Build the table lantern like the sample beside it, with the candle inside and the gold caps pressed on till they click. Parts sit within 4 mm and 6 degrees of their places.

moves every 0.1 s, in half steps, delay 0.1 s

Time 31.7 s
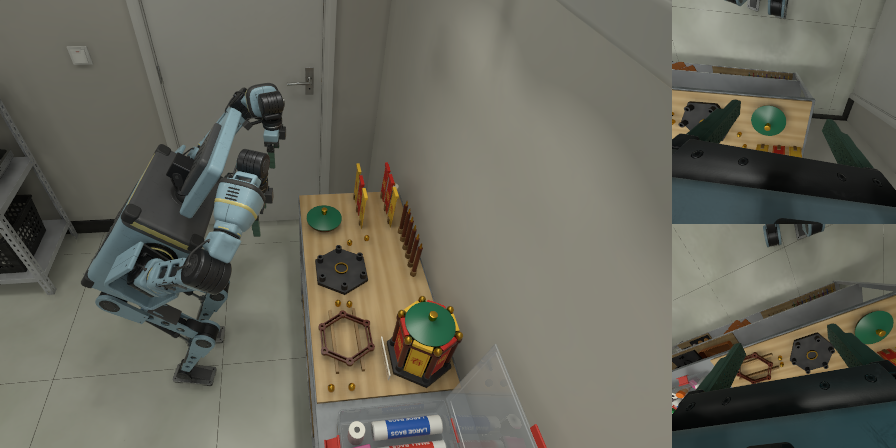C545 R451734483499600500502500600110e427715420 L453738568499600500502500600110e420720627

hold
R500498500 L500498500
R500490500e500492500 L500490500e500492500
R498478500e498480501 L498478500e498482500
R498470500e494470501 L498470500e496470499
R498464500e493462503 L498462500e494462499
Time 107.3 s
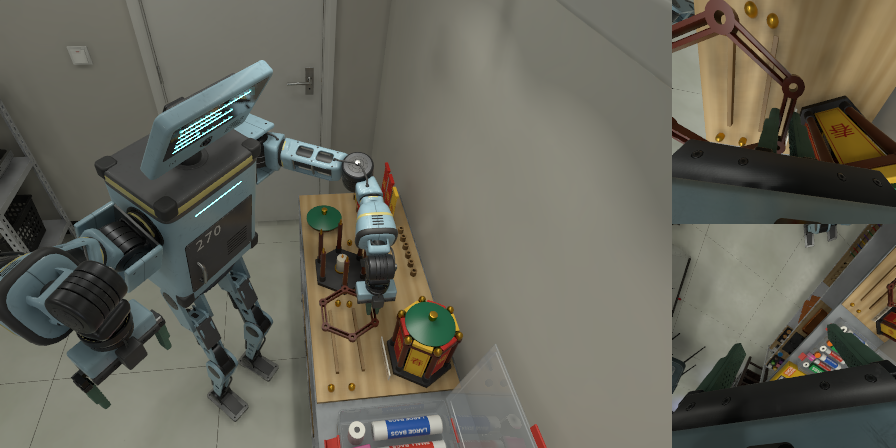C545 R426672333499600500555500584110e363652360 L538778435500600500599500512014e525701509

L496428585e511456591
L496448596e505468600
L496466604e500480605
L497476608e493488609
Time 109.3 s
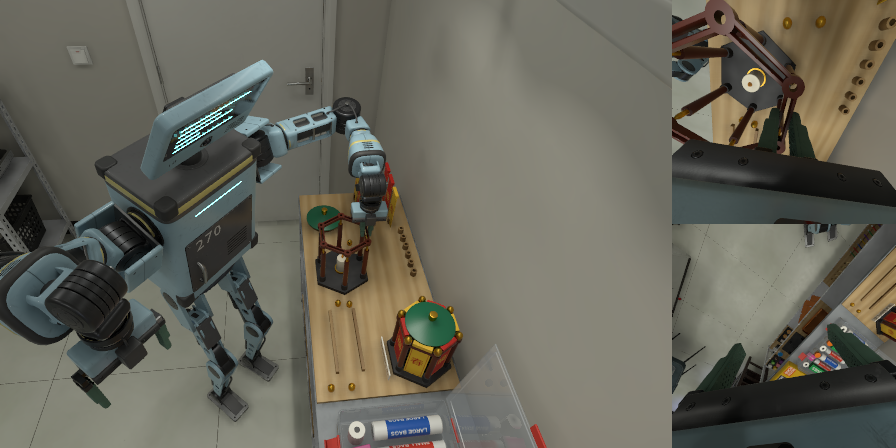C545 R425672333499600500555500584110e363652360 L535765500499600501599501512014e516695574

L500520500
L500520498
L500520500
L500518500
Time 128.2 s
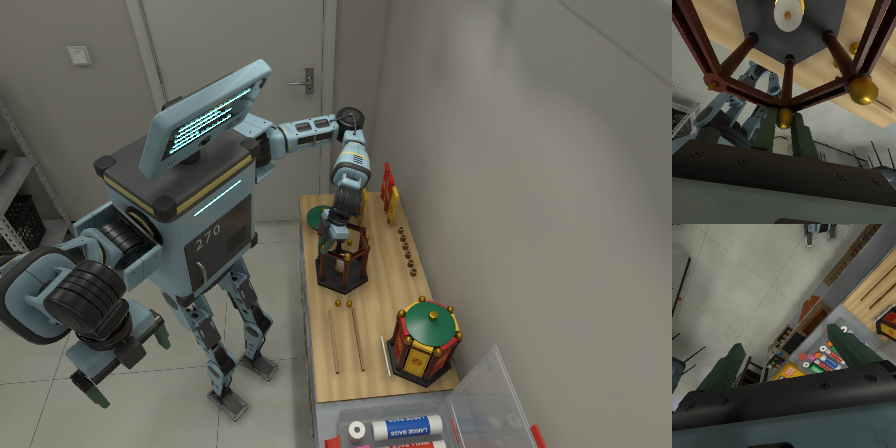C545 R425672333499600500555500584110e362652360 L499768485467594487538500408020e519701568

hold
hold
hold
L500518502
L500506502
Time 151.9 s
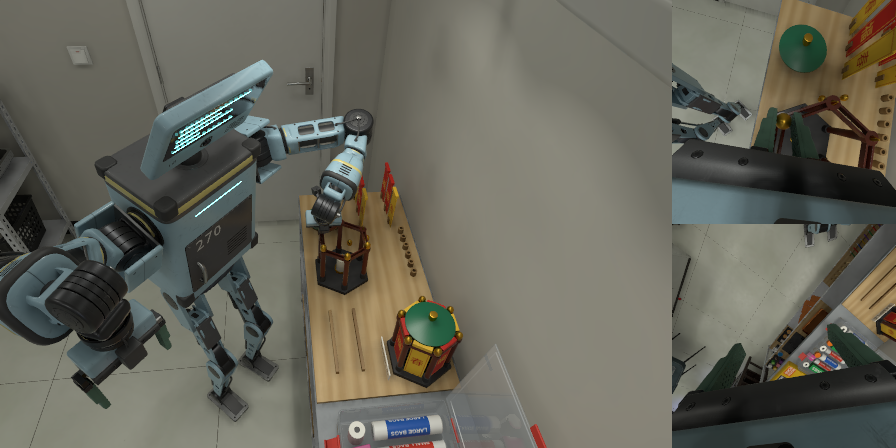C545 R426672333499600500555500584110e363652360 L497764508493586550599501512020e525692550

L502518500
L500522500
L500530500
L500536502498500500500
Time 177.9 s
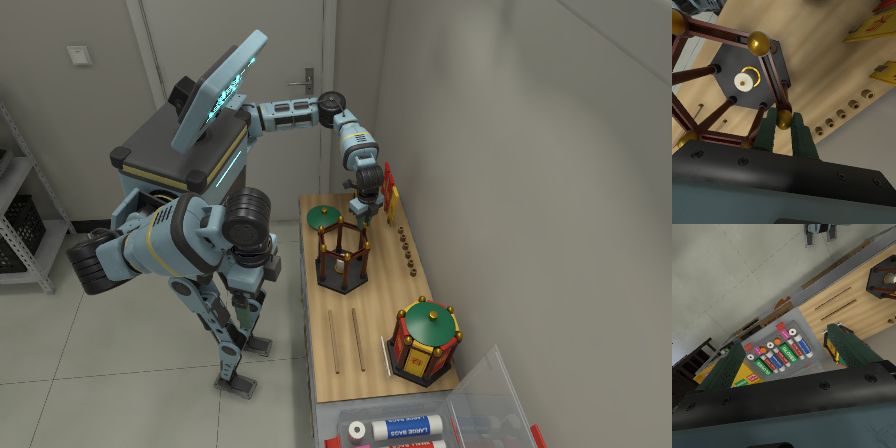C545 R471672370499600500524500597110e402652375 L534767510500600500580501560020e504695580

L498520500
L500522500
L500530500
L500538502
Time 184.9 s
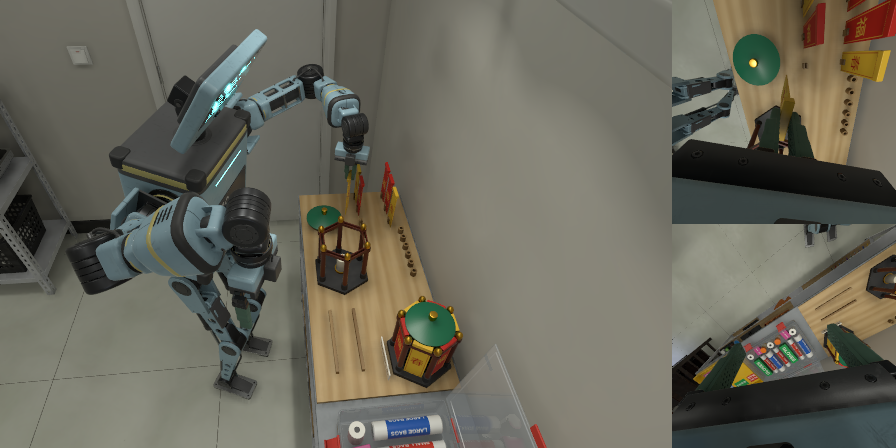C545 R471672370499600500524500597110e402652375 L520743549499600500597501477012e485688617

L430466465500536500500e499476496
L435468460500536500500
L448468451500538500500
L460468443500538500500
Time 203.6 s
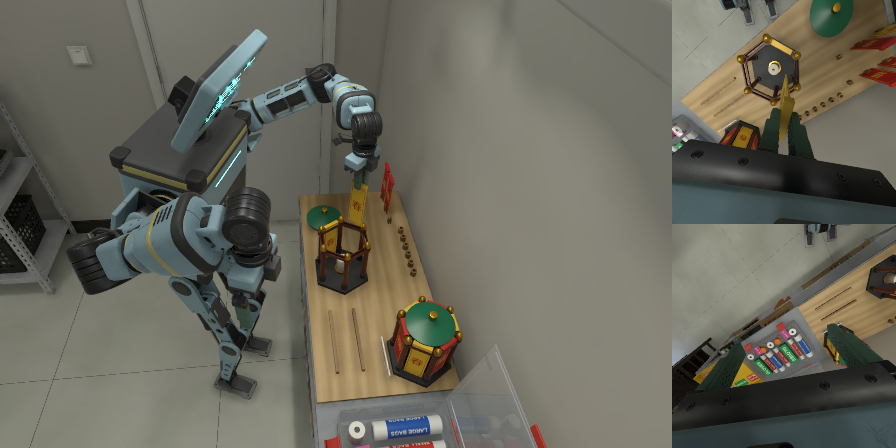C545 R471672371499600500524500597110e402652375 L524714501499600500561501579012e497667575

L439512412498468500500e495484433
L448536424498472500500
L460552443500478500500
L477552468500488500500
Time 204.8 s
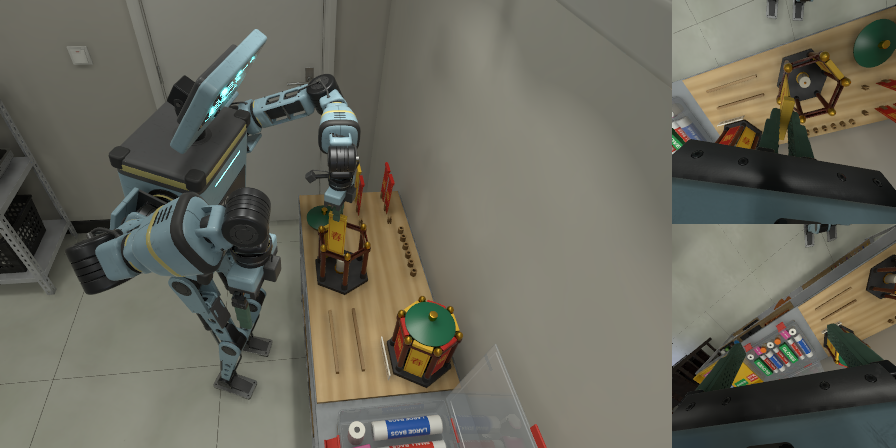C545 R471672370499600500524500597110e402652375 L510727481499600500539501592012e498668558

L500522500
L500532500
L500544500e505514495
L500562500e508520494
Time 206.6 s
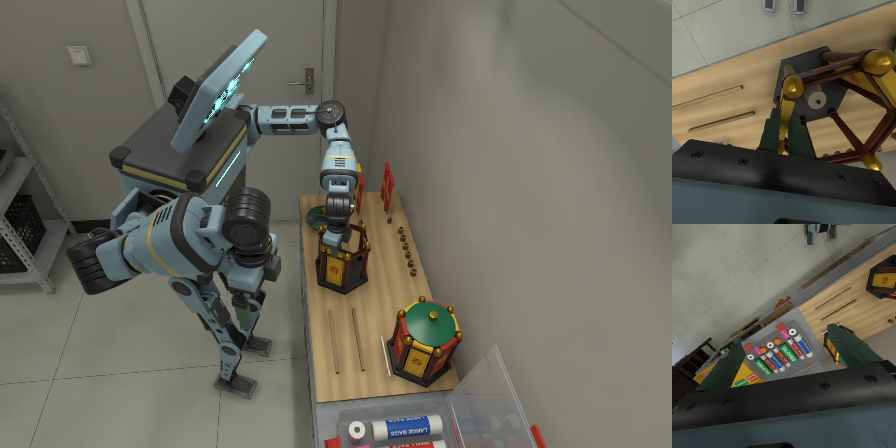C545 R471672370499600500524500597110e402652375 L510769481500600500539500592012e504688554

hold
hold
hold
L500488500
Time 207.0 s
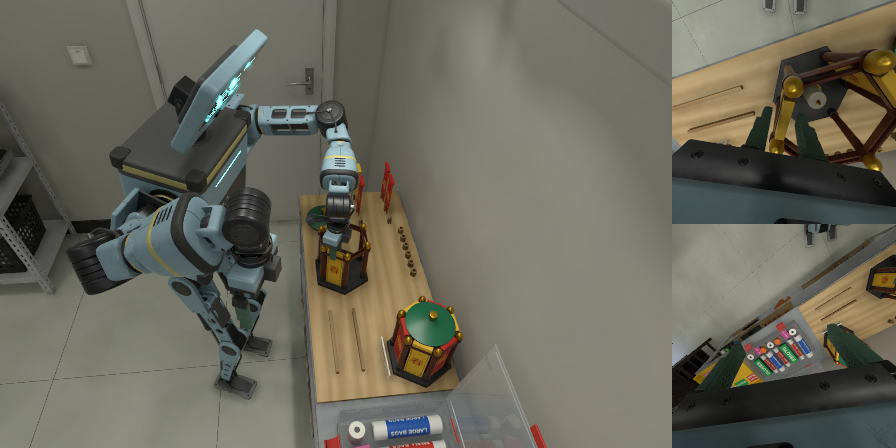C545 R471672370499600500524500597110e402652375 L510769481500600500539500592032e504688554

L500468500
L503450507500502500500
L505442522500506500497e494466527
L512450546500514502500e494468550
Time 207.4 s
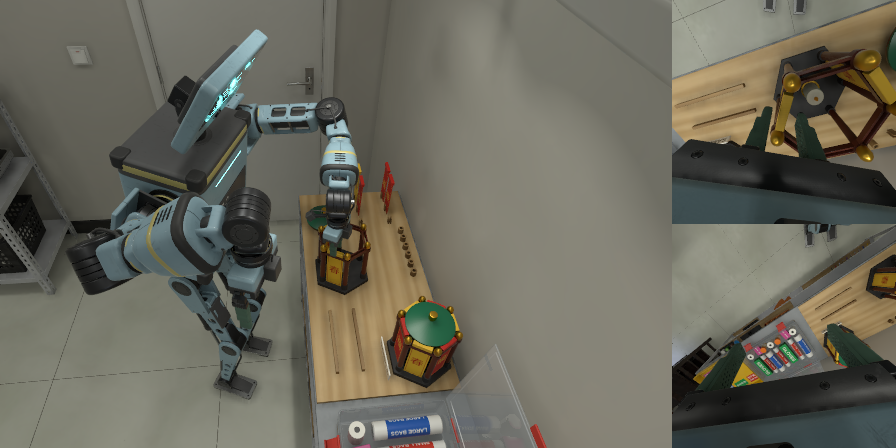C545 R471672370499600500524500597110e402652375 L510763481500600500539500592032e503685555

L519464574500524502500
L526482599501530502500
L529492605500532500500
L528500607500532500500e485504599
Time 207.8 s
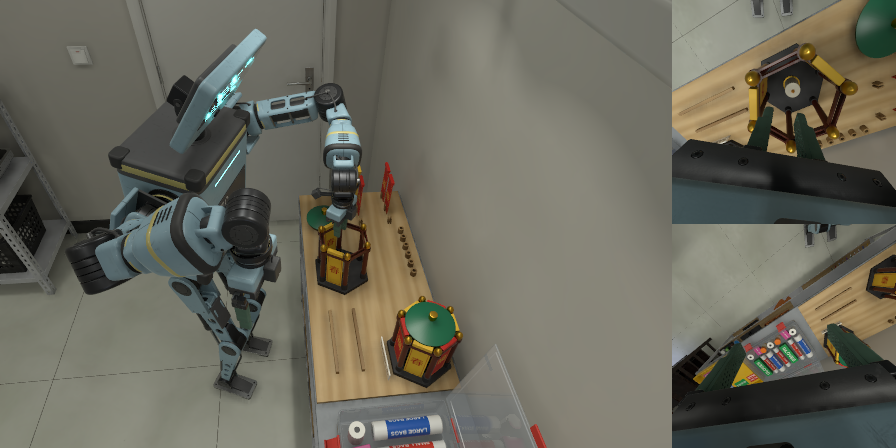C545 R471672370499600500524500597110e402652375 L514755496499600500553501585029e502680570

L528506607500532500500e480506594
L529508603500534500500e477512589
L528512607501534502500e474518586
L528514607501532502500e468518583
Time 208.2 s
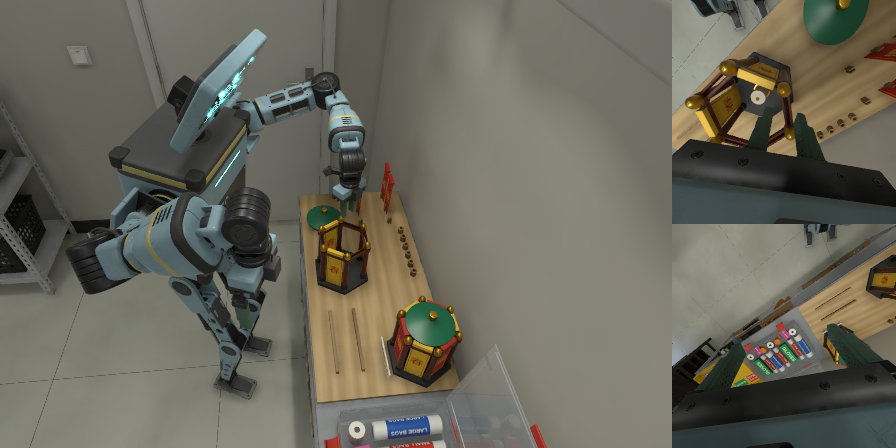C545 R470672370499600500524500597110e402652375 L520756519500600499572501569029e498682592

L529516605500532500500e463518578
L529518605500534500500e462520573
L527518605500532500500e462522565
L527520605501532502500e462522559
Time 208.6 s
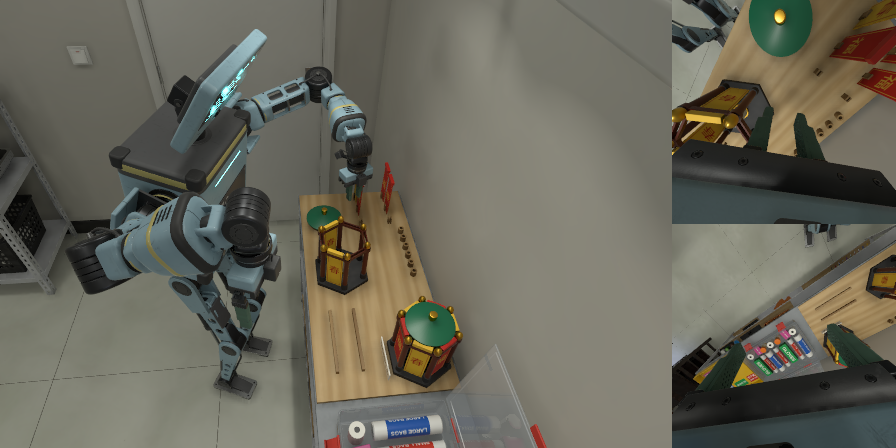C545 R470671371499600500524500597110e402652375 L526759542499600499587502550029e491686609

L529518605500534500500e461520552
L529522603500532500500e462520547
L526522599500530500500e466520539
L523518584500526500500e473514529
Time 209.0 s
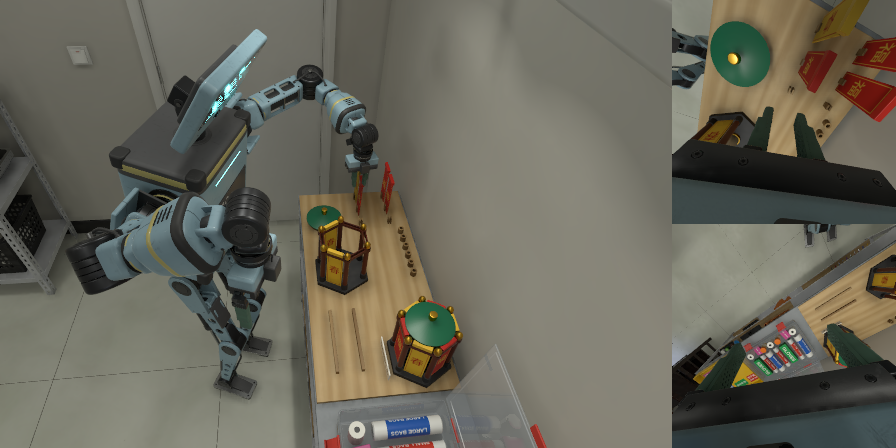C545 R471672371499600500524500597110e402652375 L532763565498600499596502528029e482691621

L516516561502520500500
L510508535502512500500
L505502515
hold
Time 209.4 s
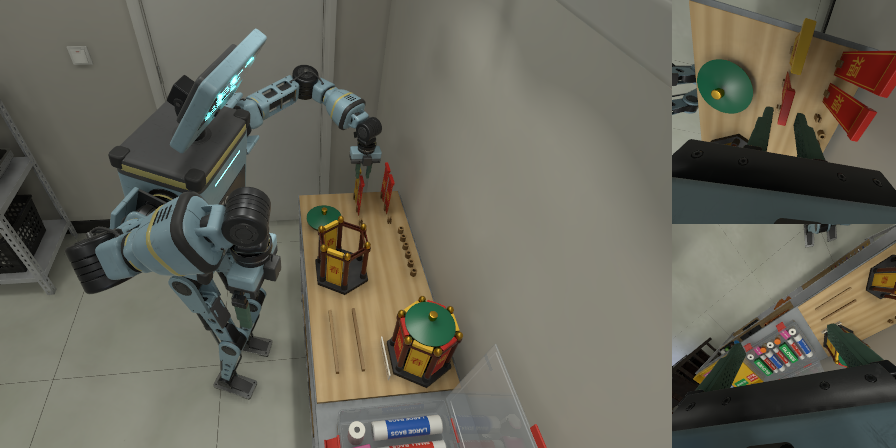C545 R471672371499600500524500597110e402652375 L536766579497600500599503513029e478694625

hold
hold
L499510498
L499520498
L500528498500502500500
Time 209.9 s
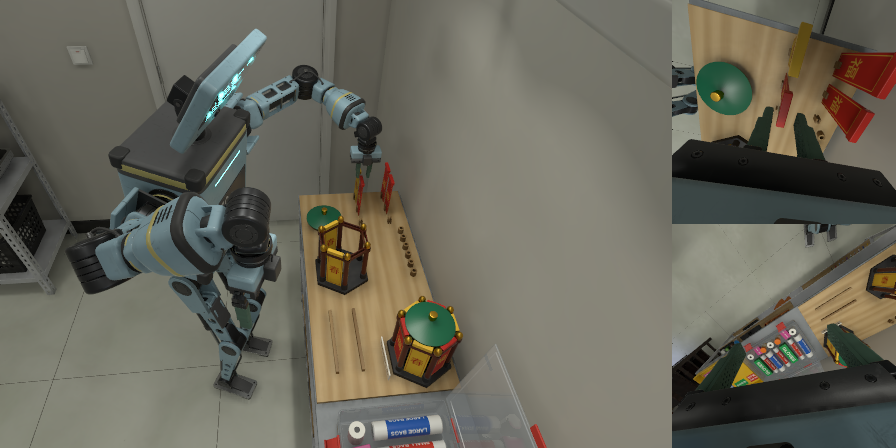C545 R470672371499600500524500597110e402652375 L536767579498600500599502513029e478694625

L500530500
L500524500
L500516500
hold
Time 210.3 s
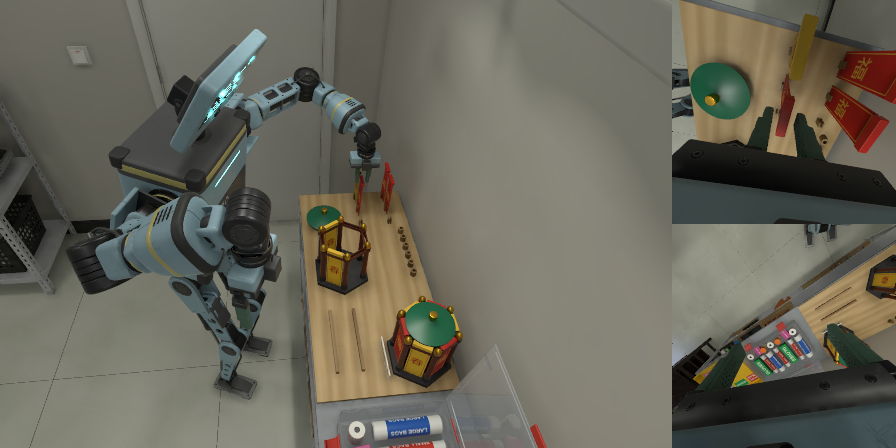C545 R471672371499600500524500597110e402652375 L536773579497600500599503512029e479696625

L500502500
L500500500500500500471
hold
hold
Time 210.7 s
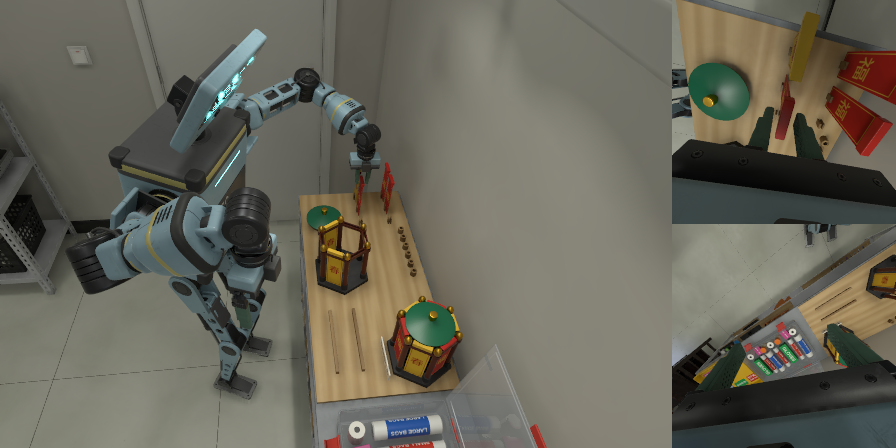C545 R471672370499600500524500597110e402652375 L536774579498600500599502512021e479696625

hold
L500498500
L500482500
L500462498
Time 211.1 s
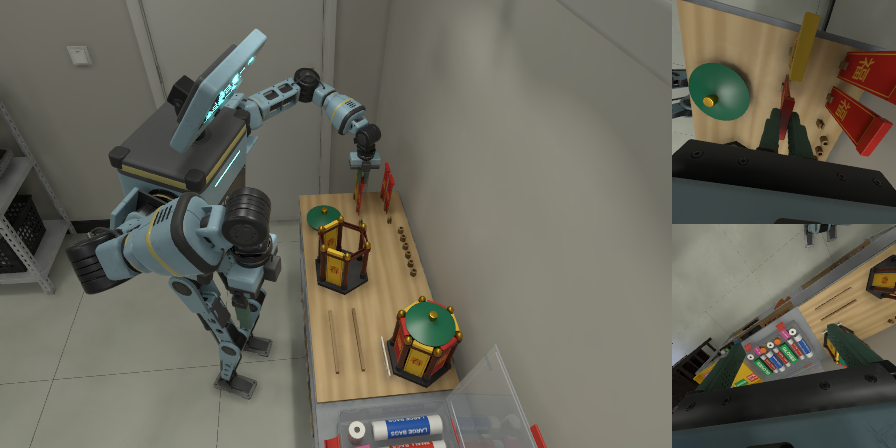C545 R471672370499600500524500597110e402652375 L536773579497600500599503512012e479696625

L500442498
L497430495e493476504
L489418477e496470501
L481414457500500500500e501468494
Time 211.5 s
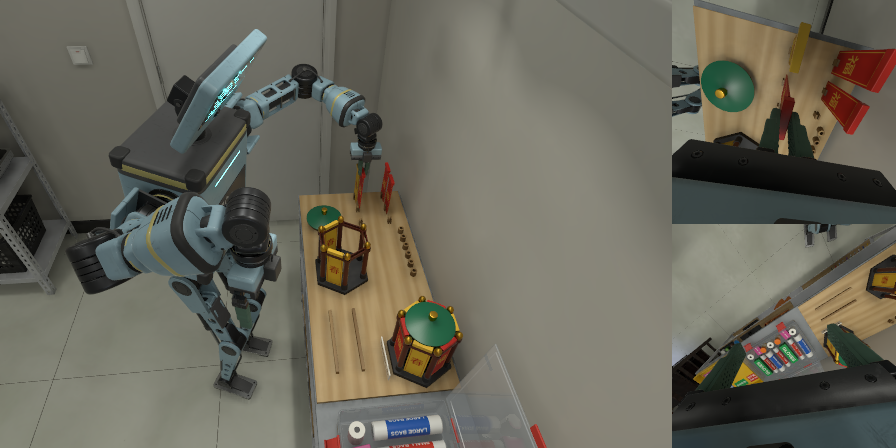C545 R471672371499600500524500597110e402652375 L536760578498600500599502512012e477693626

L475414441e507468487
L470422433e513466478
L466430424e516466475
L465432422e519464470
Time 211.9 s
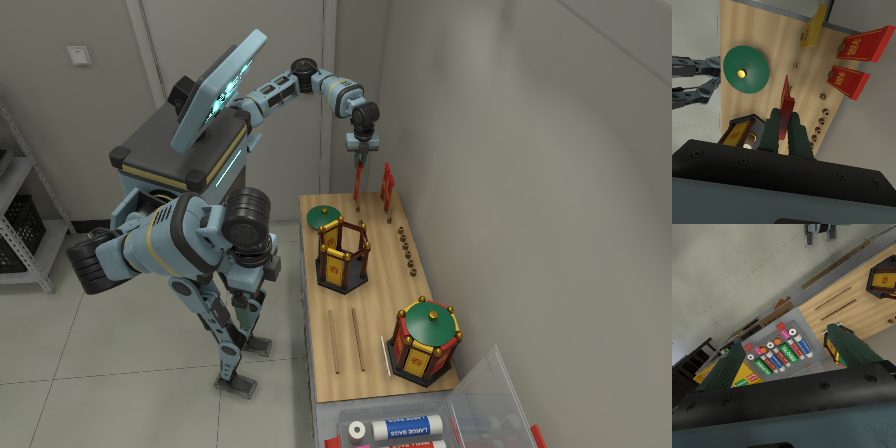C545 R470672371499600500524500597110e402652375 L530743565498600500599502512012e479686623

L463438420500500500500e520464466
L464442418e522462460
L463442413e521456454
L461448413
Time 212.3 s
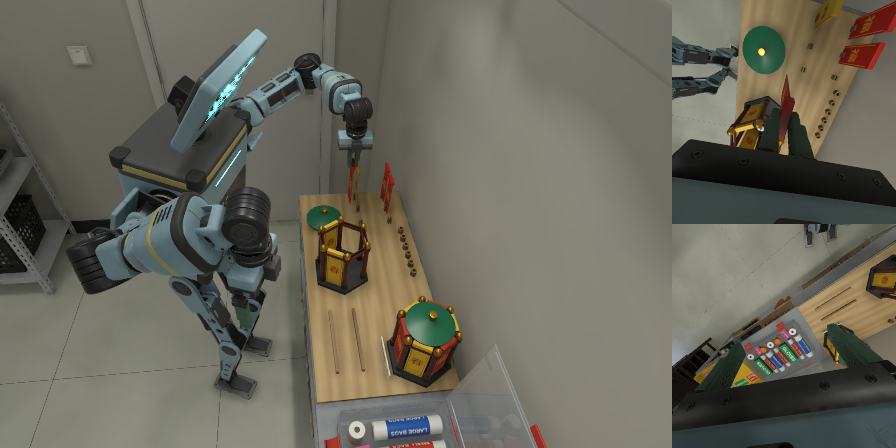C545 R470672371499600500524500597110e402652375 L521728545498600500599502512012e484675613

L461450411
L461454413498500500500
L459456410e518458434
L458460408e515456428
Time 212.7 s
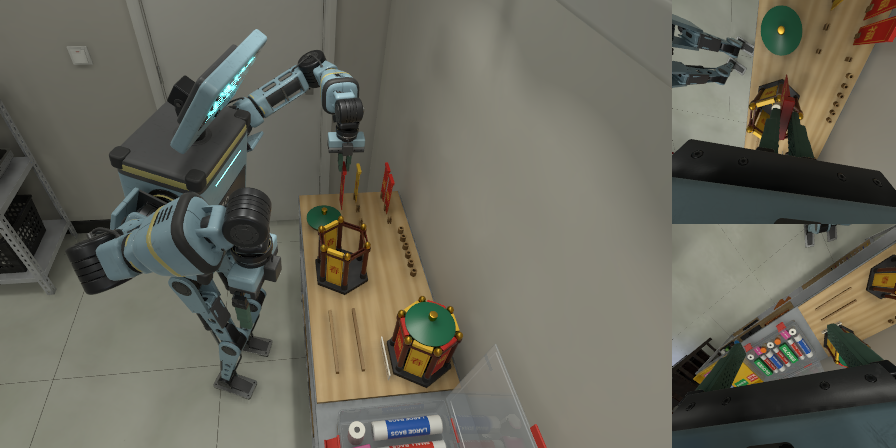C545 R471672370499600500524500597110e402652375 L513719528498600500599502512012e488669603

L458466406500500500500e514462421
L459470404e511466418
L460484408e509472420
L462500415
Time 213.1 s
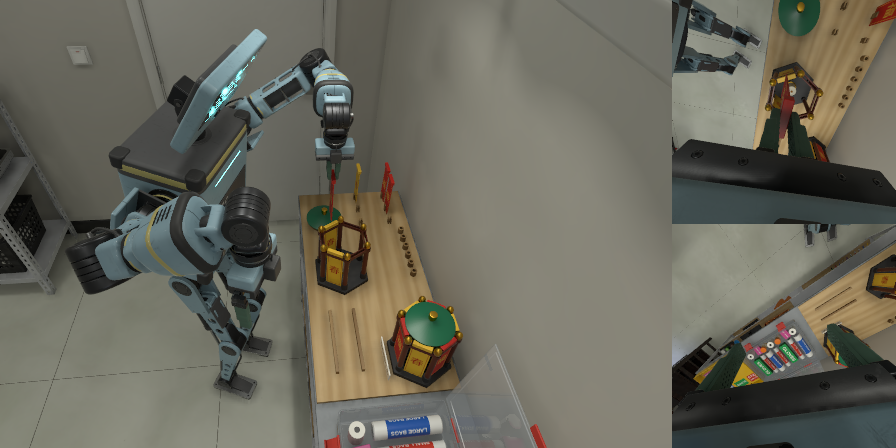C545 R470672370499600500524500597110e402652375 L503711505499600500599501512012e491659582

L471522438
L484542461499500498500
L493556484
L499560496e512518495
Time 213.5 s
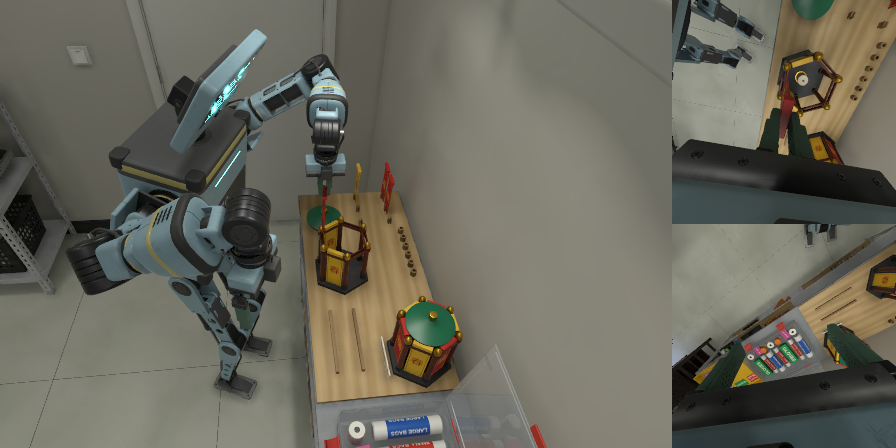C545 R471672370499600500524500597110e402652375 L499718496499600500599501512012e493660574

L500546502
L500524500
L500508500
hold
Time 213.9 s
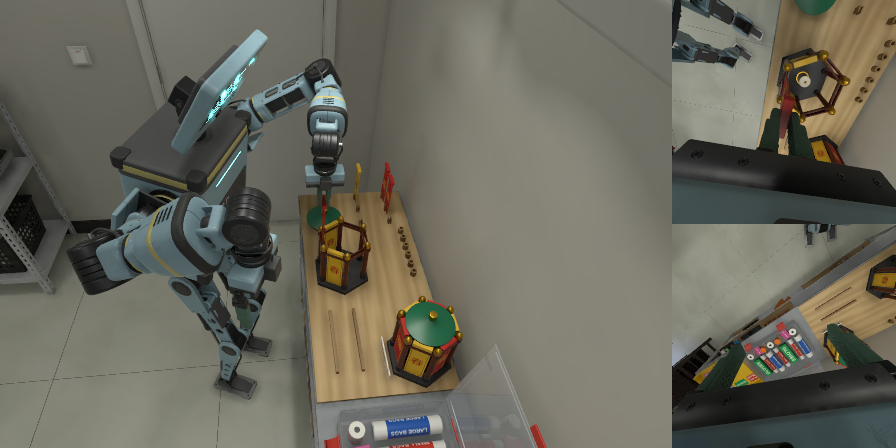C545 R470672370499600500524500597110e402652375 L499726496499600499599501512012e495663573

hold
L500500500
hold
L500504500
L500510500502498500500
L500516500
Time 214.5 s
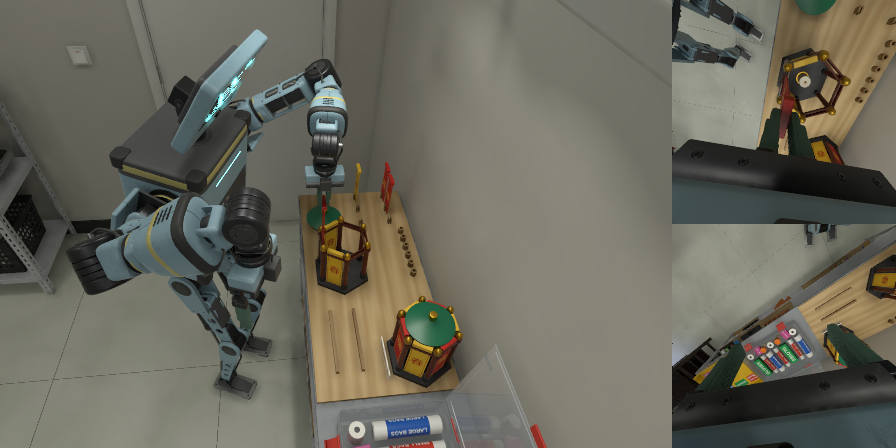C545 R471672370499600500524500597110e402652375 L499726496499600499599501512012e496663573

L500522498500500500500
L500532500
L500544500
L500560500e510522492
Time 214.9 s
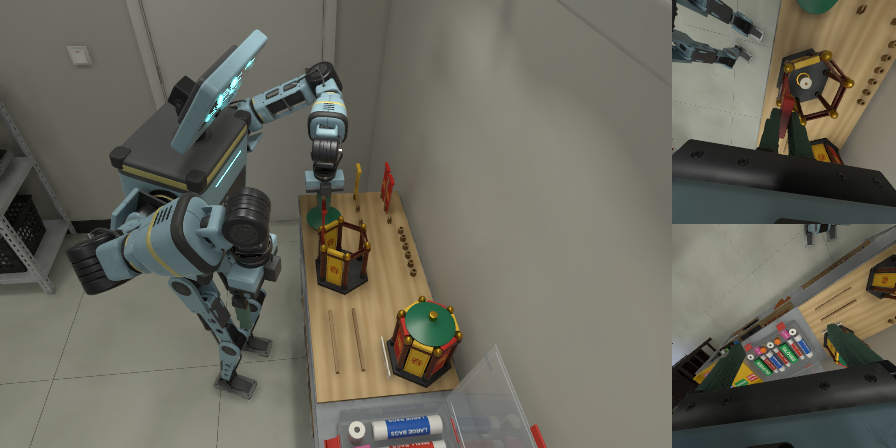C545 R471672370499600500524500597110e402652375 L499731495499600500599501513012e497665572

L500576500e512528491
L500588500e517538490
L500596500e517546488
L500592500e515544487
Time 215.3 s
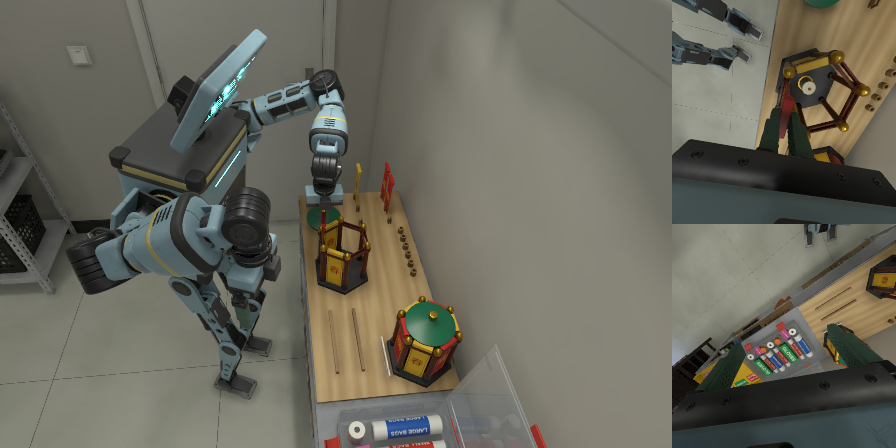C545 R470672370499600500524500597110e402652375 L499747495499600500599501513012e500672570

L500580500e511540486
L498566500e511534488
L500542500
L500524500
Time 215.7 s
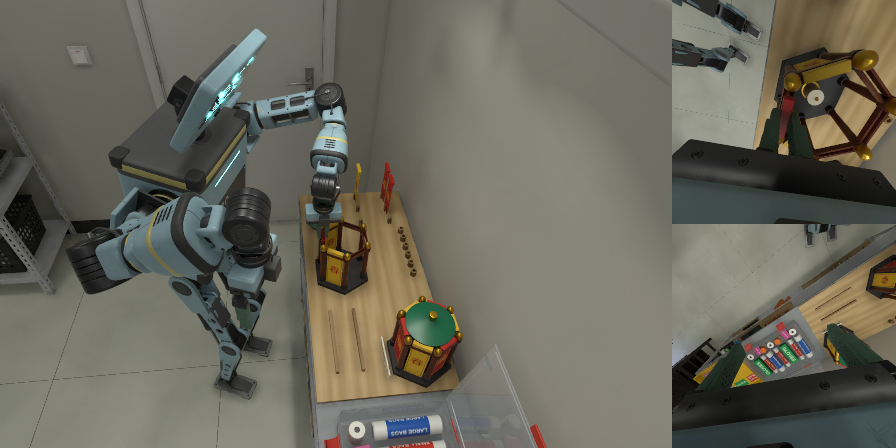C545 R471672371499600500524500597110e402652375 L499765495499600500599501513012e503680568

L500514500
L500506500
hold
hold
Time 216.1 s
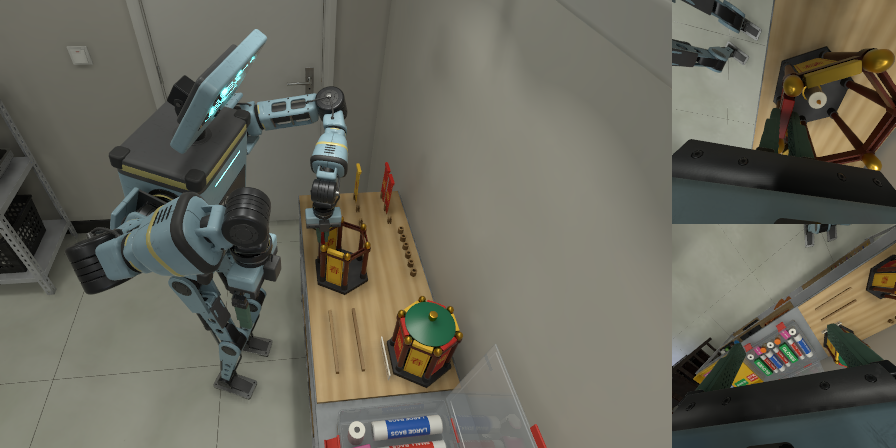C545 R470672371499600500524500597110e402652375 L499768495499600500599501513012e503683567

L500500500500500500520
hold
hold
hold
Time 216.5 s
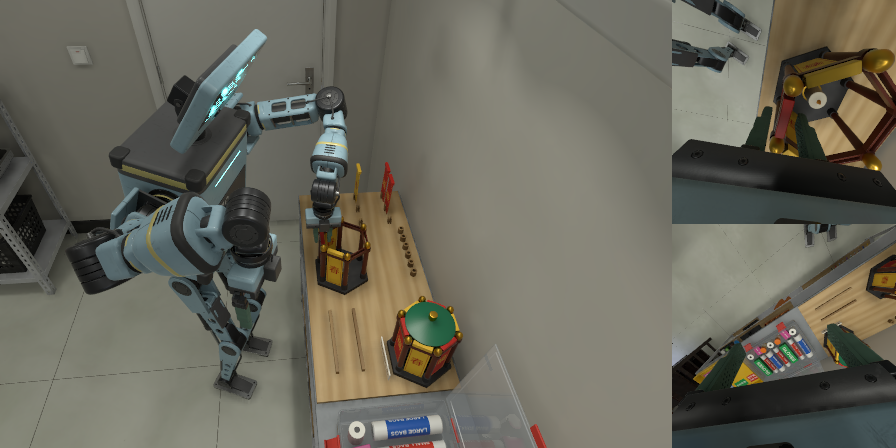C545 R471672370499600500524500597110e402652375 L499768495499600500599501513032e503683567

L500490500
L500472500500498500500
L501458502500488500500
L503456505500474500497
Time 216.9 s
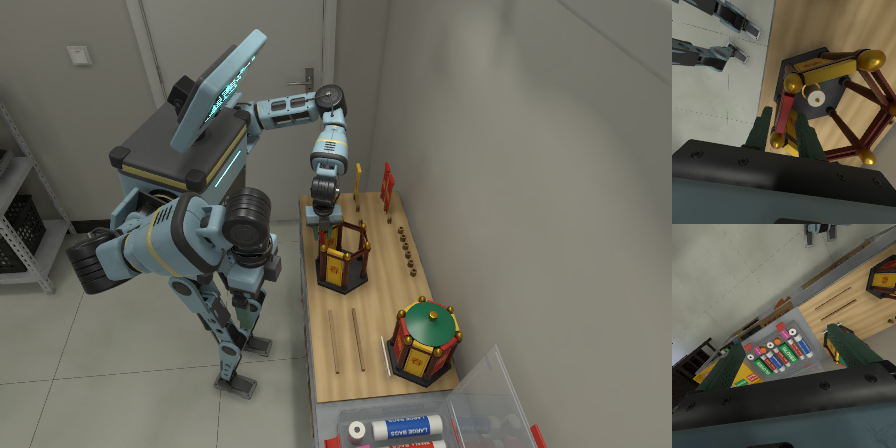C545 R471672370499600500524500597110e402652375 L499765495499600500599501514032e503681567

L506458508500466500500
L508462510500464500500e490472514
L513466515502462500500e490472516
L516470520502462500500e491478521
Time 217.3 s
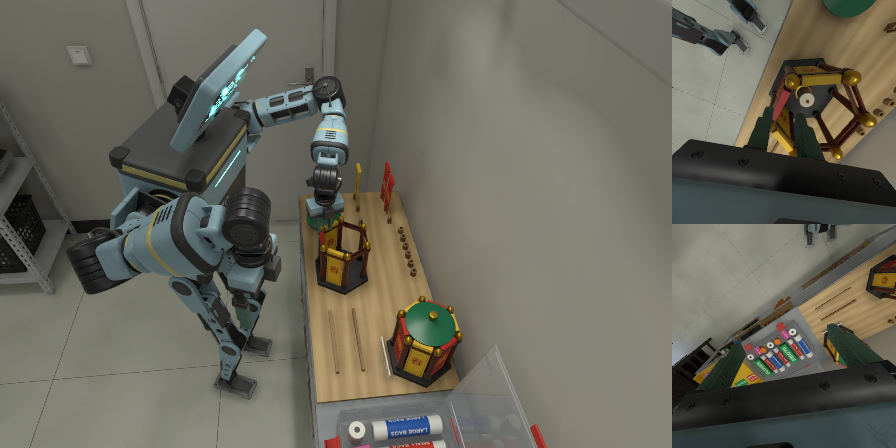C545 R471672371499600500524500597110e402652375 L500756497499600500592501538029e501676571

L519474525500462500500e492484527
L520476527500462500500e491486529
L523480532500462500500e491488531
L527484535500462500500e491490531
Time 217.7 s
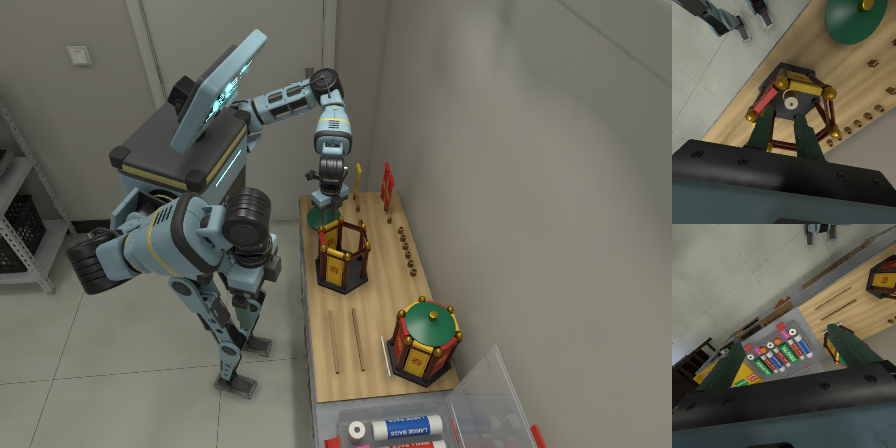C545 R471672371499600500524500597110e402652375 L504750503499600500578501563029e499672576

L528488537502462500500
L532488540502462500500
L532492540500462500500
L533496545500462500500
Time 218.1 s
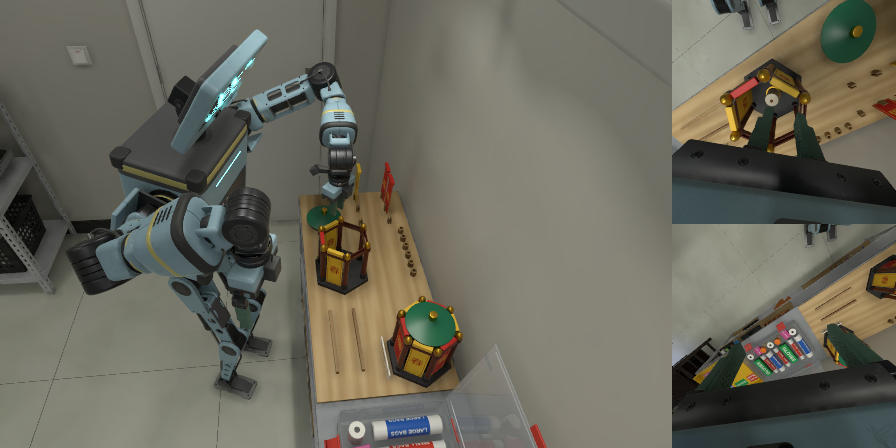C545 R471672370499600500524500597110e402652375 L511747511499600501556500583029e497670583

L536500548500462500500
L538500548500462500500e488500532
L540502550502462500500e489500530
L539504552502462500500e489504530
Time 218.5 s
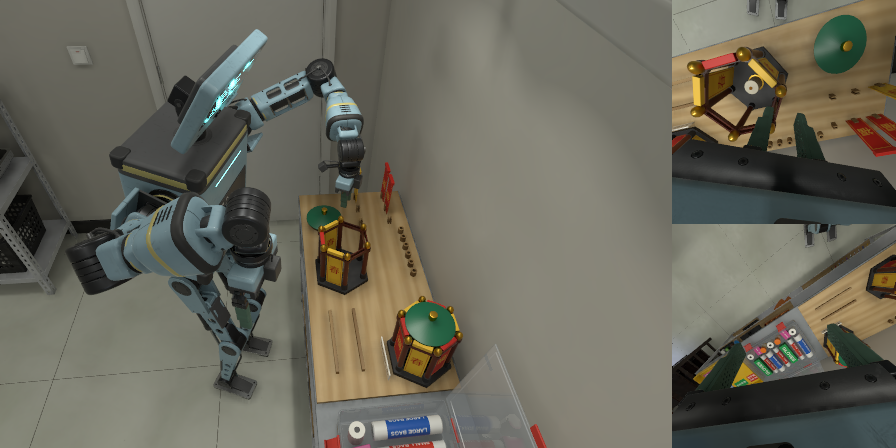C545 R471672371499600500524500597110e402652375 L519747521499600500531500595029e495671591

L541510553500462500500e491510531
L541510553500464498500e491510529
L541512555502462500500e492510525
L542512555502462500500e494514525
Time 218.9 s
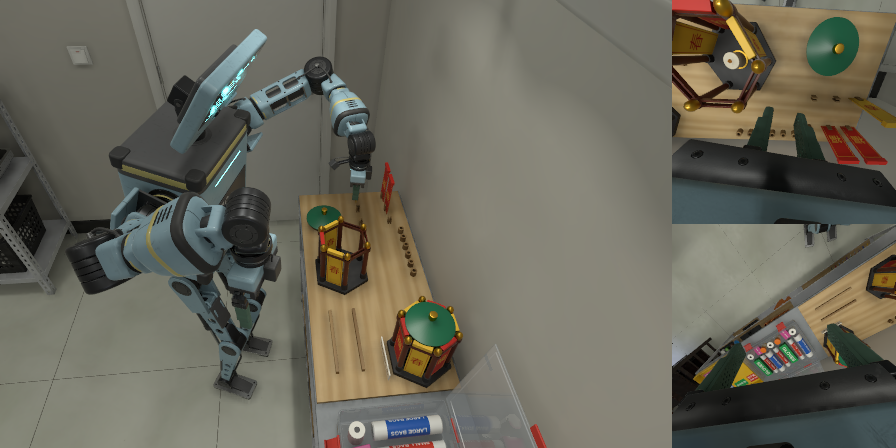C545 R471672371499600500524500597110e402652375 L527749533498600501503499600029e493673597

L543512553500462500500e495528530
L541518555500462500500e497532528
L543512553500462498500
L541516555502462499500
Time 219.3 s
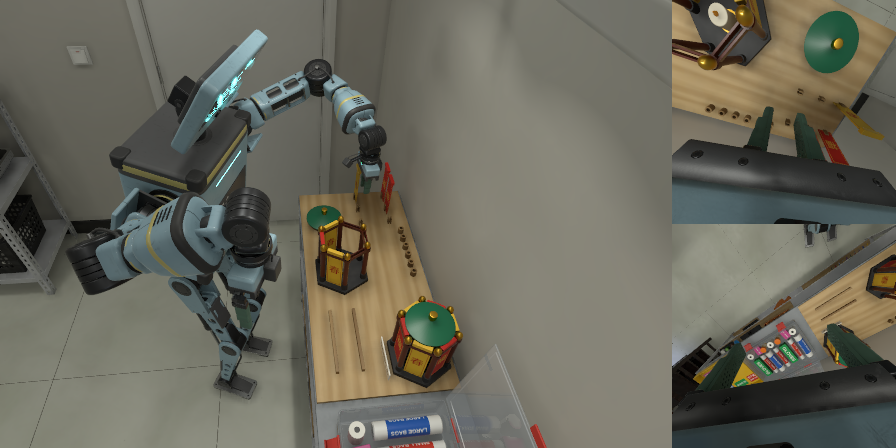C545 R471672371499600500524500597110e402652375 L537752545498600500474499597029e491677603

L541516553500464500500
L541518551500464500500e499524512
L540518550502462500500e499528512
L540518550502462499500
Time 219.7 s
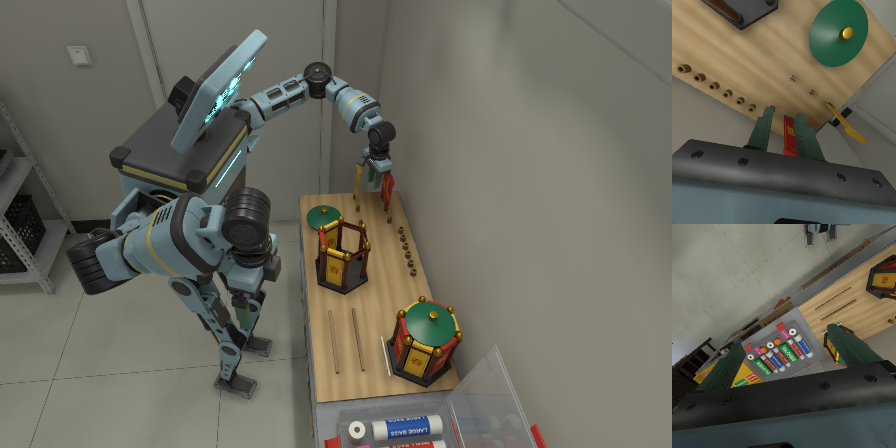C545 R470672370499600500524500597110e402652375 L546756556498600500448499585029e491682606

L536518548500462498500
L537518546500462500500
L535518545500462500500
L531518542500462500500
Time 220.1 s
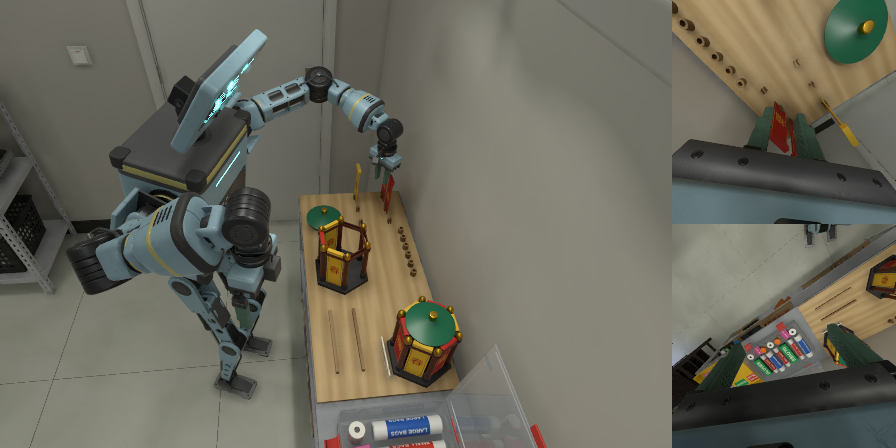C545 R470672370499600500524500597110e402652375 L554760566497600500426498567029e491686608

L530516540500462500500
L529514535502462500500
L527514533502462499500e507504487
L524512528500462498500
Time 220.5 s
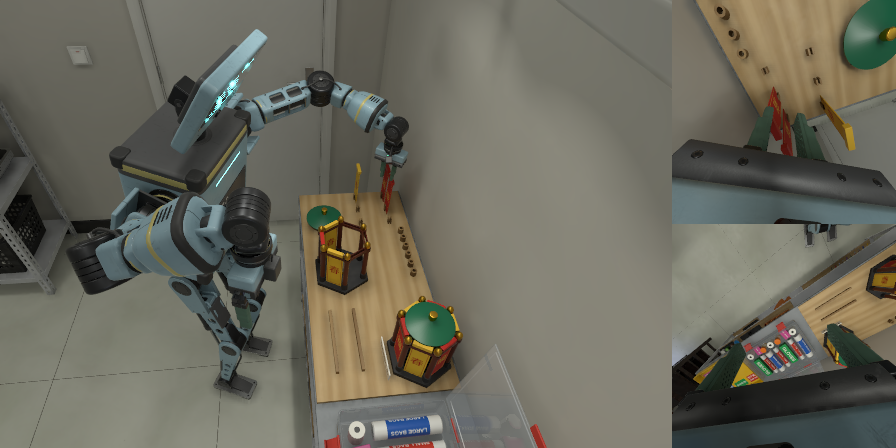C545 R471672371499600500524500597110e402652375 L560763575497600500410497543029e493689606

L521510525500462498500
L517512525502464500500
L516510520500464500500
L513506513500462500500e502516499
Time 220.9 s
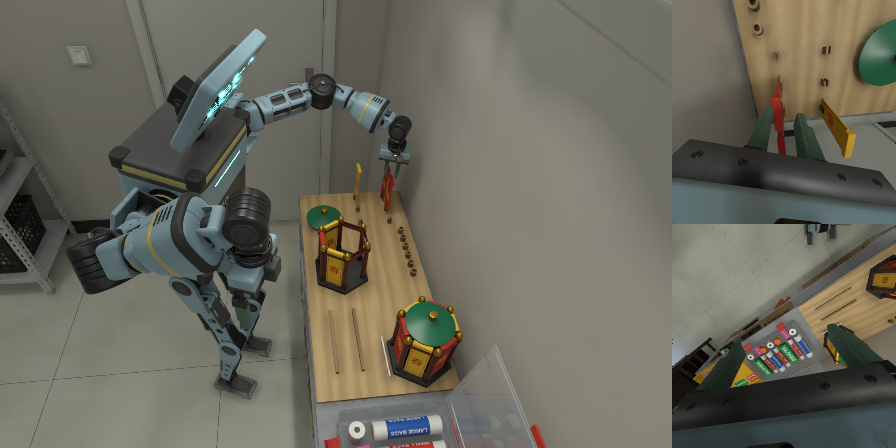C545 R471672371499600500524500597110e402652375 L564765580498600500401498516029e494691604

L508506510500464500500
L504504507502470500500
L503500503500480500500
L500500500500492500500
